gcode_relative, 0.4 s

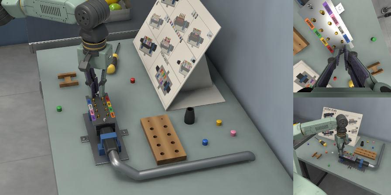R 657 32 88, 0 1 -100, -84 54 1, 12. Camera 521 -1103 905, 19 78 -60, 97 -24 0

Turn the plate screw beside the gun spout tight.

G91 G1 X-0.2 Y-0.2 Z-0.1 A0.1 B0.0 C1.6 S0.0
